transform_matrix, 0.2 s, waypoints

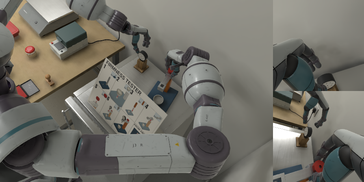R 744 -137 212, 0 1 -100, 43 90 1, 28, tips 20 32 153, 31 80 154, 5 82 154. L 760 103 172, 3 -28 -96, -100 -9 -1, 48, tips 21 -24 153, 30 -93 155, 6 -92 155. Base. Camera 67 -531 1150, 40 37 -84, 74 -66 7
right matrix: -0.901 0.433 0.002 0.744 0.433 0.901 0.006 -0.137 0.001 0.006 -1.000 0.212; gripper: 0.028; thumb: 0.020 0.032 0.153; index: 0.031 0.080 0.154; middle: 0.005 0.082 0.154
left matrix: 0.087 -0.996 0.033 0.760 -0.955 -0.092 -0.283 0.103 0.284 -0.007 -0.959 0.172; gripper: 0.048; thumb: 0.021 -0.024 0.153; index: 0.030 -0.093 0.155; middle: 0.006 -0.092 0.155
base: 0.000 0.000 0.000

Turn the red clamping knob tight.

right matrix: -0.758 0.652 0.004 0.746 0.652 0.758 0.005 -0.136 0.001 0.006 -1.000 0.213; gripper: 0.012; thumb: 0.025 0.061 0.144; index: 0.030 0.062 0.148; middle: 0.006 0.072 0.151
left matrix: 0.087 -0.996 0.033 0.761 -0.955 -0.093 -0.283 0.103 0.285 -0.007 -0.959 0.171; gripper: 0.049; thumb: 0.021 -0.023 0.153; middle: 0.006 -0.093 0.155
